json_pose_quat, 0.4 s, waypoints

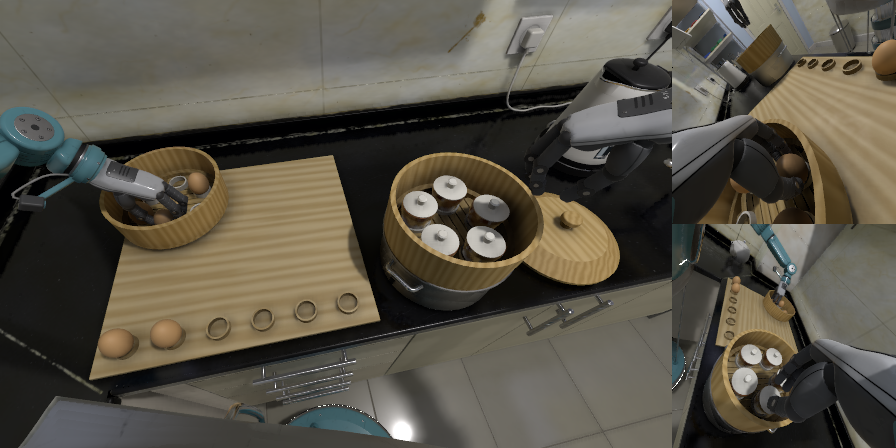R 437 -243 250, 1 0 -100, 36 93 0, 18, tips 15 30 124, 21 64 125, 4 63 125. L 464 390 58, 0 0 -100, -24 97 0, 33, tips 15 -22 124, 22 -71 125, 4 -71 125. Base. Head 6 54. Camera 147 8 534, 58 7 -81, 11 -99 0
{"right": {"position": [0.437, -0.243, 0.250], "rotation": [0.003, 0.186, 0.983, 0.002], "gripper": 0.018, "thumb": [0.015, 0.030, 0.124], "index": [0.021, 0.064, 0.125], "middle": [0.004, 0.063, 0.125]}, "left": {"position": [0.464, 0.390, 0.058], "rotation": [0.001, -0.123, 0.992, -0.001], "gripper": 0.033, "thumb": [0.015, -0.022, 0.124], "index": [0.022, -0.071, 0.125], "middle": [0.004, -0.071, 0.125]}, "base": [0.000, 0.000, 0.000], "head": [0.112, 0.948]}

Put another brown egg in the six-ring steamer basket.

{"right": {"position": [0.438, -0.243, 0.250], "thumb": [0.016, 0.031, 0.124]}, "left": {"position": [0.464, 0.390, 0.056], "rotation": [0.002, -0.127, 0.992, -0.001], "gripper": 0.039, "thumb": [0.015, -0.020, 0.125], "index": [0.021, -0.074, 0.126], "middle": [0.004, -0.074, 0.125]}}
